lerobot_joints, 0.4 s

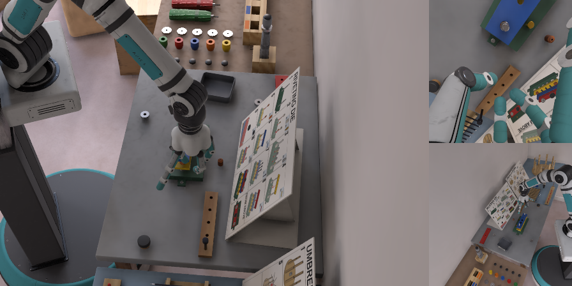R joints 46 25 109 0 46 -3, 409 -361 147, 0 1 -100, 73 -68 0, 26, tips 0 -21 147, 112 -36 130, 12 17 146, -13 17 146, -112 -36 130. Torso joints 686. Base. Camera 191 -1216 1346, 19 59 -79, 95 -31 0
{"j1.pos": 46.2, "j2.pos": 25.4, "j3.pos": 109.2, "j4.pos": 0.4, "j5.pos": 45.6, "j6.pos": -3.5, "grip.pos": 16, "thumb_x.pos": 0.0, "thumb_y.pos": -20.8, "thumb_z.pos": 146.6, "index_x.pos": 111.9, "index_y.pos": -36.3, "index_z.pos": 130.1, "middle_x.pos": 12.4, "middle_y.pos": 17.3, "middle_z.pos": 146.3, "ring_x.pos": -12.6, "ring_y.pos": 16.7, "ring_z.pos": 146.4, "little_x.pos": -112.4, "little_y.pos": -36.2, "little_z.pos": 129.7, "t1.pos": 686.2, "forward.pos": 0.0, "left.pos": 0.0, "turn_left.pos": 0.0}

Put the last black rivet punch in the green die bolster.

{"j1.pos": 54.5, "j2.pos": 35.8, "j3.pos": 94.3, "j4.pos": 0.0, "j5.pos": 49.8, "j6.pos": 3.0, "grip.pos": 16, "thumb_x.pos": 0.0, "thumb_y.pos": -21.2, "thumb_z.pos": 146.7, "index_x.pos": 112.6, "index_y.pos": -36.4, "index_z.pos": 129.6, "middle_x.pos": 12.8, "middle_y.pos": 17.6, "middle_z.pos": 146.3, "ring_x.pos": -12.6, "ring_y.pos": 16.5, "ring_z.pos": 146.4, "little_x.pos": -112.6, "little_y.pos": -36.3, "little_z.pos": 129.7, "t1.pos": 686.2, "forward.pos": -0.1, "left.pos": 0.0, "turn_left.pos": 0.0}
